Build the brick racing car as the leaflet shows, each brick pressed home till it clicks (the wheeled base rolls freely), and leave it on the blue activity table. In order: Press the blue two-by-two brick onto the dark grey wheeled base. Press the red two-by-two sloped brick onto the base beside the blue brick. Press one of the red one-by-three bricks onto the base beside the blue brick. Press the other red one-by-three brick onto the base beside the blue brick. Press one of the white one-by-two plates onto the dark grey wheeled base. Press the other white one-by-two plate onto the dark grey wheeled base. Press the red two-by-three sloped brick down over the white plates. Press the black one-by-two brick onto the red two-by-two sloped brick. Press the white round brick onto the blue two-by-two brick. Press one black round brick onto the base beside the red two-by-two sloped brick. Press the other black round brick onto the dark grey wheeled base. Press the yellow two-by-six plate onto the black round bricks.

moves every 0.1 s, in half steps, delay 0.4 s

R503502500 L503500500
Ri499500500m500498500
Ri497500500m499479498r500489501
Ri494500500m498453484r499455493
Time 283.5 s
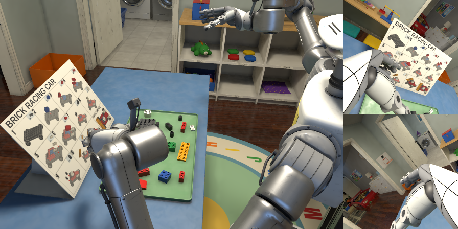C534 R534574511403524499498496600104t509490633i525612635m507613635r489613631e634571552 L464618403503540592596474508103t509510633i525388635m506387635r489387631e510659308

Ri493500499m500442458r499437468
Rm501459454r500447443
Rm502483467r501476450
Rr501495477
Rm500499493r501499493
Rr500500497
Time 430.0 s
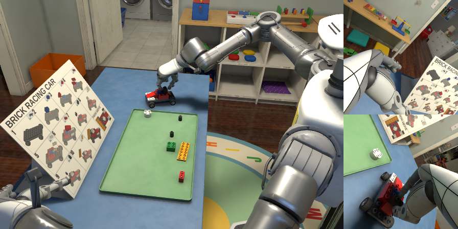C534 R498658535490594533403499474012t515531633i516569635m507548568r489546562e609593555 L433618352503540592596474508103t509510633i525388635m506387635r489387631e517654297

R461486427502510499500t499491500i500508500r500500502
R450504405504512499500
R445516399503512500500m499500501r500500501
R449522404503512500500e402514451
R457522415503512500500e413512450
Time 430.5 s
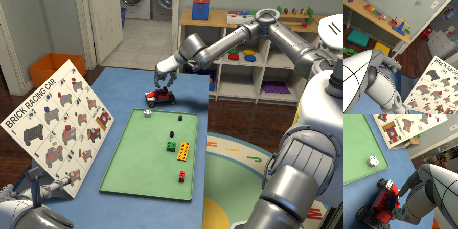C534 R493653527492594533403499477020t514525634i517576635m507547579r489543570e602590552 L433618352503540592596474508103t509510633i525388635m506387635r489387631e517654297

R471526440503508500500e436516460
R484530465501504502500e463520477
R496520488
hold
hold
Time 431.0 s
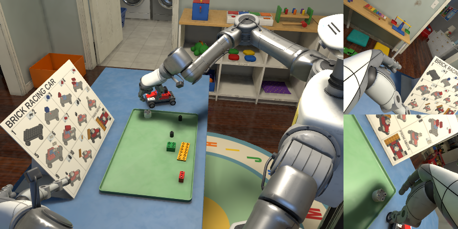C534 R480658503496593537401501488025t514522634i517579635m506547580r489543571e580594541 L432618352503540592596474508103t509510633i525388635m506387635r489387631e516654297

hold
R500518497500496500500
R499534496500494500500
R500540497
R502536499498498501500
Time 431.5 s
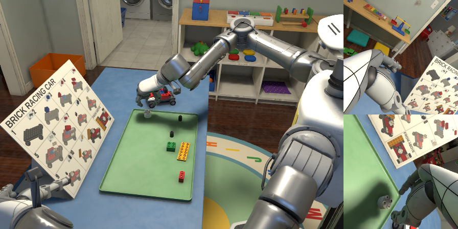C534 R480660502496593537401500488025t514522634i517579635m506547580r489543571e578596540 L433618352503540592596474508103t509510633i525388635m506387635r489387631e516654297

R503530500
R503522500
R503514500
hold
hold
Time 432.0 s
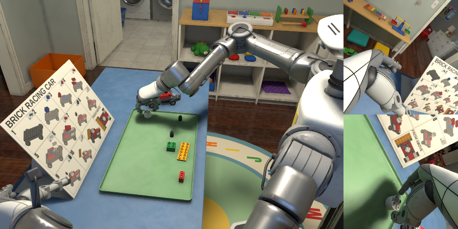C534 R480669502495593536401500485025t514522634i517579635m506547580r489543571e577602540 L432618352503540592596474508103t509510633i525388635m506387635r489387631e516654297

Rt500502500i499498500
Rt501506500i500495500
Rt501509500i499492500
Rt502509501i500495500
Rt501503501i500494500
Rt500501499i501495499
Rt500507497i501488497m500500498r500500498
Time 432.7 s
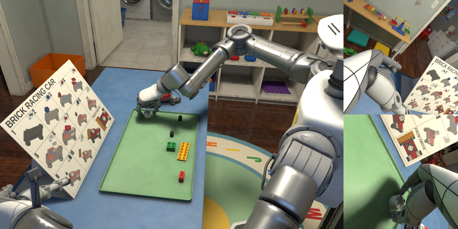C534 R480670502495593536401500485020t514525634i517576636m506547580r489543571e577604540 L433618352503540592596474508103t509510633i525388635m506387635r489387631e516654297

Rt501515495i502483495m500500496r500500497
Rt501517495r500500497
Rt501518495i502484495m500500497r500500497
Rt501517496m500500497r500500497
Rt501517496m500500497r500500497
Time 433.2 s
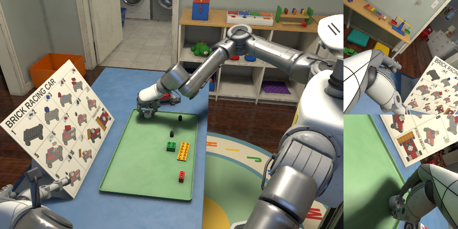C534 R480670502495593536401500485014t515528634i516571635m506547578r489543569e577604540 L432618352503540592596474508103t509510633i525388635m506387635r489387631e516654297

Rt501517496m500500497r500500497
R503498500t501517495m500500497r500501497
R503482500501498502500t501517495m500500497r500501497
R505464504504492505500t501517495m500500497
R512458516507472510500t501517495i503483495m500501497r500501498e538470524
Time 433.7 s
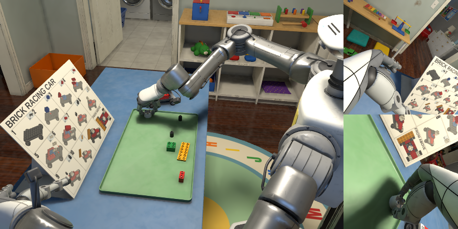C534 R480670502495593536401500485014t515529634i516571635m507547573r489543565e577604540 L433618352503540592596474508103t509510633i525388635m506387635r489387631e516654297

R519462529508452514500t501516495e564472540
R524472539506440515500t501516495r500501499e578478545
R526482545503434510500t501516496r500502499
R523488545502432506500t501516496
R521488542500436503500t501517496
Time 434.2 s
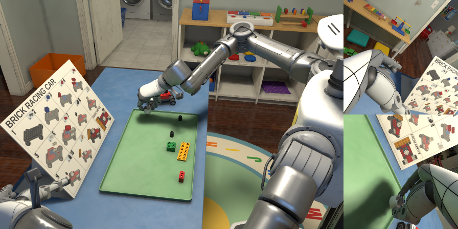C534 R481662504482591538406495467014t515529634i516571635m507548568r489545561e585599545 L432618352503540592596474508103t509510633i525388635m506387635r489387631e516654297

R516488535498450501500t501517496e502376466
R510486527497470502500t501517496e486394458
R505492521498482501500t501517495e491458482
R508496511502484499500t501517495e507524512
R510500510500482497500t501517495e517564530
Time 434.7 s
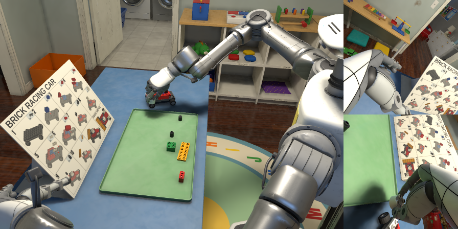C534 R485658514460588524436492424014t515529634i517571635m507548568r489547560e597581548 L433618352503540592596474508103t509510633i525388635m506387635r489387631e517654297

R509498513500480497500t501516495
R508494514499480498500t501516495
R511492524500468497500t501516496
R514488539502450496500t501517496
R517486547502438493500t501517496e466558495
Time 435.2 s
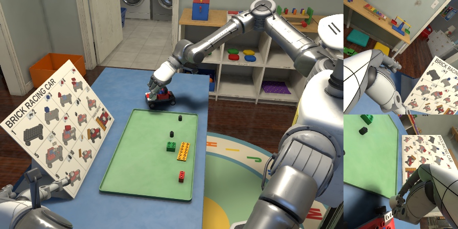C534 R486656518456588515453491412014t515529634i517571635m507548568r489547560e600585550 L433618352503540592596474508103t509510633i525388635m506387635r489387631e516654297

R517484547504434492500t501517495e440534479
R516482543506438491500t501517495e430518469
R514486539507444490500t501517495e426508460
R511494532510456490500t501516496e433500460
R508504521511470492500t501516496e446498468
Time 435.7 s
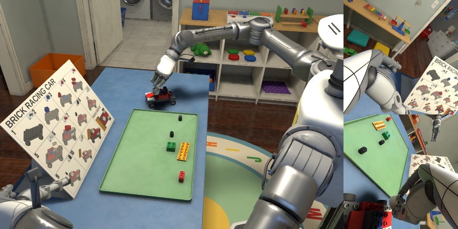C534 R489653526455589499489494401014t515529634i517571635m507548568r489547560e596599551 L433618352503540592596474508103t509510633i525388635m506387635r489387631e516654297

R507506512508486494500t501516495e467494479
R504504505505496496500t501517495e479496488
Rt501517495
R503502500t501517496
R503502500502500499500t501516496
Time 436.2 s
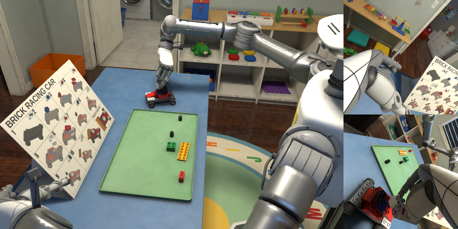C534 R492651533464593488529499404014t515529634i517571635m507548568r489547560e584600544 L432618352503540592596474508103t509510633i525388635m506387635r489387631e517654297

R503508500t501516496
R504516502502502499500t501517495
R504522502t501517495
R504522502t501517495
R504520502t501517495
